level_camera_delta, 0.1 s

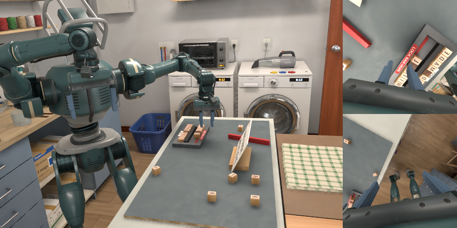R -248 282 883, 0 100 0, -91 0 -43, 110. L 126 519 1322, -1 100 0, -100 -1 -2, 36. Base. Camera 1456, -2 33 94, 100 7 0

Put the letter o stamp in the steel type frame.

R500500500 L557497520501455500500
